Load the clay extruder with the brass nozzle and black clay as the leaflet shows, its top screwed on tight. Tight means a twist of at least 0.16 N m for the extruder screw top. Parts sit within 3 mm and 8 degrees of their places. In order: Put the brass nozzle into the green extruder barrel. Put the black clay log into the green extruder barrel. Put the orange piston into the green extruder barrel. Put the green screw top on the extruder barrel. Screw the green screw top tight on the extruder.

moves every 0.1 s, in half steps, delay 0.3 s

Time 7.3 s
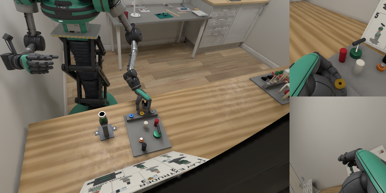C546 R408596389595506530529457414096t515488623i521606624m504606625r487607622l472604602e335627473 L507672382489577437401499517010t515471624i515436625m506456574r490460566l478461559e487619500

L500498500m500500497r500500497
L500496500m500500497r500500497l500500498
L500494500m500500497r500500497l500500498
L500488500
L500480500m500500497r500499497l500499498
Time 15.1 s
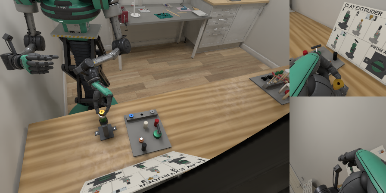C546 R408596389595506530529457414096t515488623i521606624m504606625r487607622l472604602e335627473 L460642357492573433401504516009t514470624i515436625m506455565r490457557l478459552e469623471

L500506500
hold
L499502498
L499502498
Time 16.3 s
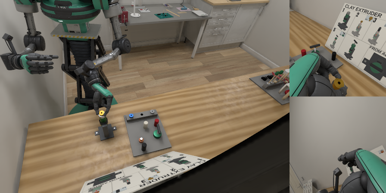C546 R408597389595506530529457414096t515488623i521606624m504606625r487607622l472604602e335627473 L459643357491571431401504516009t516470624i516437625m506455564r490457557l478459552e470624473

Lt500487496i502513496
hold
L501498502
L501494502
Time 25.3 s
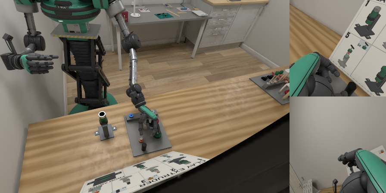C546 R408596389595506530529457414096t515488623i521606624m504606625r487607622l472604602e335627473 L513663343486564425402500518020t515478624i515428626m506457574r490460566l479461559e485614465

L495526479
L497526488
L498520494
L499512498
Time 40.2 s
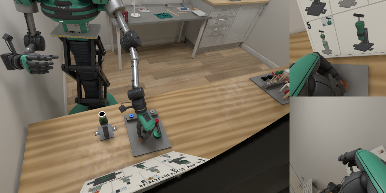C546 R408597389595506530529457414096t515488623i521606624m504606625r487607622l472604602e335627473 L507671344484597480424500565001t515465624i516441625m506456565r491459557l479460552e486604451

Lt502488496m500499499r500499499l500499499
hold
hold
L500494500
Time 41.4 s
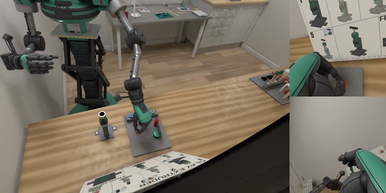C546 R408597389595506530529457414096t515488623i521606624m504606625r487607622l472604602e335627473 L500658347482596481428500569002t515465624i516441625m507455563r490458556l478458551e492603457

L423448533501516502500
L422450534499516503500
L422454534499514503500
L431464530501512502500
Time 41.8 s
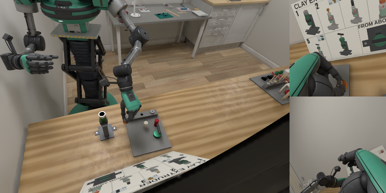C546 R408597389595506530529457414096t515488623i521606624m504606625r487607622l472604602e335627473 L485646353480596482435500576002t515465624i516441625m507455563r490458556l478458551e497604464

L442474525
L461488514501506502500
L480496506
L494500502
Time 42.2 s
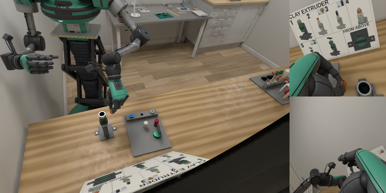C546 R408596389595506530529457414096t515488623i521606624m504606625r487607622l472604602e335627473 L470637360478596484442500581002t515465624i516441625m507455563r490458556l478458551e498604467

L498500501
hold
hold
L496500498
L492500496
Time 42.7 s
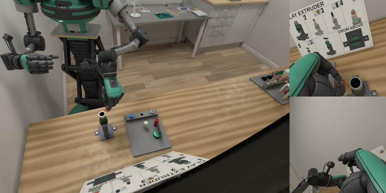C546 R408597389595506530529457414096t515488623i521606624m504606625r487607622l472604602e335627473 L466636361477596485444500583002t515465624i516441625m507455563r490458556l478458551e497605467

L484500491502500499500
L478500486
L472502483502500499500
L473506485502500499500
L483508490
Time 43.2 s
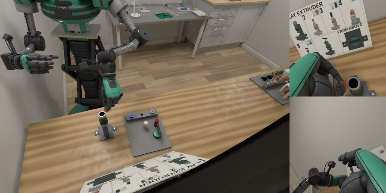C546 R408597389595506530529457414096t515488623i521606624m504606625r487607622l472604602e335627473 L464637360477596485443499583002t515465624i516441625m507455563r490458556l478458551e496605465

L492506496501500497500
L499506498
L500506500e504496499
L501506502
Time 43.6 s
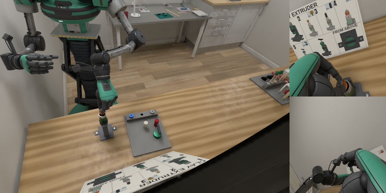C546 R408597389595506530529457414096t515488623i521606624m504606625r487607622l472604602e335627473 L460638357478597486443499582002t515465624i516441625m507455563r490458556l478458551e492606461

L501506502
L498504501
L497504499
L497504499
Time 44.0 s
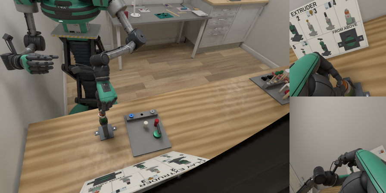C546 R408597389595506530529457414096t515488623i521606624m504606625r487607622l472604602e335627473 L460639357479597486443499582002t515465624i516441625m507455563r490458556l478458551e492606461

L499506498
L500506500
L500506500
L501506502
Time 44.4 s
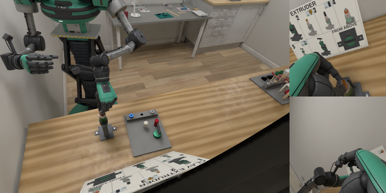C546 R408596389595506530529457414096t515488623i521606624m504606625r487607622l472604602e335627473 L459640357479597486443499582001t516464624i516441625m507455563r490458556l478458551e492606461

hold
L500502500t501490497i502512496r500499500
hold
hold
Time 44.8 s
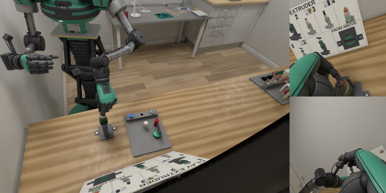C546 R408597389595506530529457414096t515488623i521606624m504606625r487607622l472604602e335627473 L459642357479597486444499583001t516464624i516441625m507455563r490458556l478458551e492606461

hold
L500496500
L501492502
L501486502
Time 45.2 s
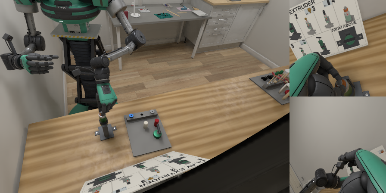C546 R408597389595506530529457414096t515488623i521606624m504606625r487607622l472604602e335627473 L459642357479597486443499582002t515465624i516441625m507455563r490457556l478458551e492607461

L498482501
L498484501
L500490500
L502496499495500503500
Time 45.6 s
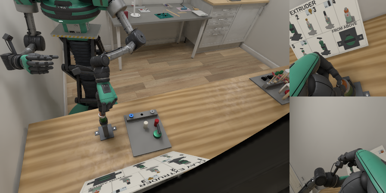C546 R408597389595506530529457414096t515488623i521606624m504606625r487607622l472604602e335627473 L459640357479597486443499582002t515465624i516441625m507455563r490457556l478458551e492606461

L503498501490500507500
L502504503479500512500
L505506504470500516500
L503506505473500514500
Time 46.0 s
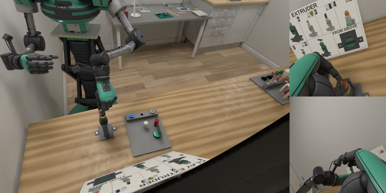C546 R408597389595506530529457414096t515488623i521606624m504606625r487607622l472604602e335627473 L459638357477596484443500582002t515465624i516441625m507455563r490457556l478458551e492606461

L502502503482500510500
L498504501492500506500
L499506498
L500508500
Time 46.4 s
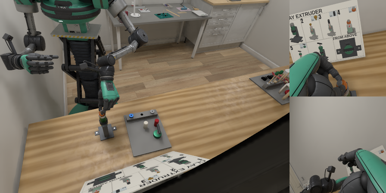C546 R408596390595506530529457414096t515488623i521606624m504606625r487607622l472604602e335627473 L460639357469590468443510582002t515465624i516441625m507455563r490457556l478458551e495608470

L500506500
L500508500
L499510498
L499512498
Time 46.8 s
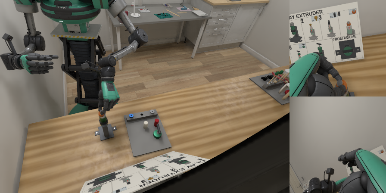C546 R408596389595506530529457414096t515488623i521606624m504606625r487607622l472604602e335627473 L460640357467588466443511582002t516465624i516441625m507455563r490457556l478458551e495609472

L499514498
L500516500
L500518500
L500520500
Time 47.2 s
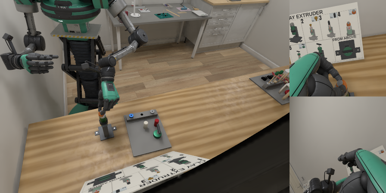C546 R408596390595506530529457414096t515488623i521606624m504606625r487607622l472604602e335627473 L459640357468588465443511581002t516465624i516441625m507455563r490457556l478458551e495609472

L500522500
hold
hold
L500514500
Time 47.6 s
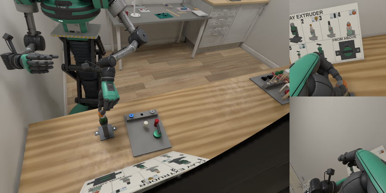C546 R408596390595506530529457414096t515488623i521606624m504606625r487607622l472604602e335627473 L459640357467588465443512581002t516465624i516442625m507455563r490457556l478458551e495609472

L500508500
L499500498
L500494500
L500492500503500498500
L500492500506500498500
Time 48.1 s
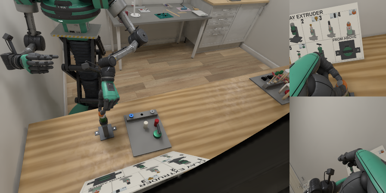C546 R408596390595506530529457414096t515488623i521606624m504606625r487607622l472604602e335627473 L459640357468588465443511581002t516465624i516442625m507455563r490457556l478458551e495609472

L501494502512500497500
L501494502518500495500
L500496500515500494500
L500498500509500496500
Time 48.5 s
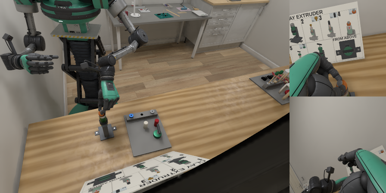C546 R408596389595506530529457414096t515488623i521606624m504606625r487607622l472604602e335627473 L460639357468589468443509582002t516465624i516441625m507455563r490457556l478458551e495609471

hold
hold
hold
L500500500505500497500
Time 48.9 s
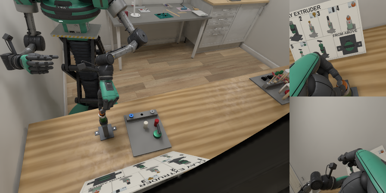C546 R408597389595506530529457414096t515488623i521606624m504606625r487607622l472604602e335627473 L460638357471593477443503582002t516465624i516441625m507455563r490457556l478458551e494607467

L499502498510500493500
L499504498
L500504500
L498506501
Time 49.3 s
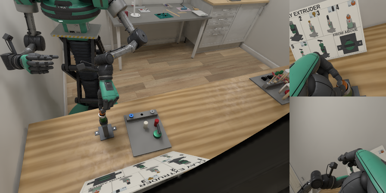C546 R408596389595506530529457414096t515488623i521606624m504606625r487607622l472604602e335627473 L460638358473594479443502582002t516465624i516441625m507455563r490457556l478458551e494607466

L500506500
hold
L500504500
L498506501
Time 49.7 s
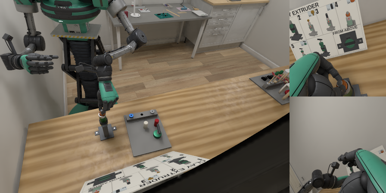C546 R408597389595506530529457414096t515488623i521606624m504606625r487607622l472604602e335627473 L460640357474595481443501582002t516465624i516441625m507455563r490457556l478458551e493607464

L498508501
L500506500
L500506500
L500506500e503496498
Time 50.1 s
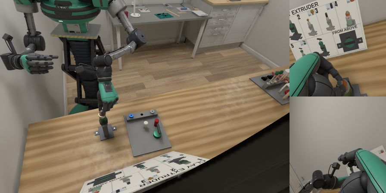C546 R408597389595506530529457414096t515488623i521606624m504606625r487607622l472604602e335627473 L460641357474595481443501582002t516465624i516441625m507455563r490457556l478458551e493607464

L500506500
hold
hold
L500502500500498500500t500495498i501506498
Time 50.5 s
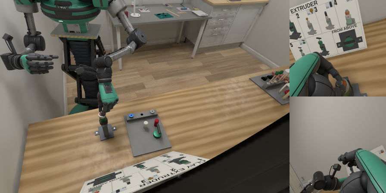C546 R408596389595506530529457414096t515488623i521606624m504606625r487607622l472604602e335627473 L460642357474595481443501582002t516465624i516441625m507455563r490457556l478458551e493607464

L500500500500496500500t499500500i500501500
L500500500500496500500t500501500i500499500
L500500500500496500500t500502500i500498500
L499498503500496500500t500502500i500498500
L498496501t500503500i500498500
